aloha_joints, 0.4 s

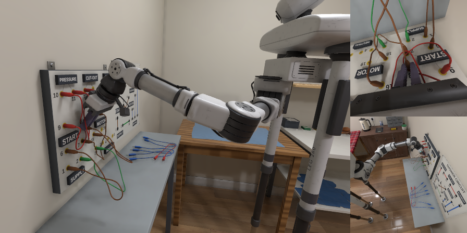R joints -59 87 72 86 -74 -74 -18, 908 160 1049, 58 -7 -81, 13 99 1, 10. Torso joints 652. Base. Camera 615 773 1247, 0 -97 -24, -100 -1 6
[-1.034, 1.518, 1.256, 1.503, -1.294, -1.292, -0.312, 0.09, 0.652, 0.000, 0.000, 0.000]

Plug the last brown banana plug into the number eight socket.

[-1.060, 1.521, 1.245, 1.553, -1.307, -1.328, -0.335, 0.00, 0.652, -0.001, 0.000, 0.001]
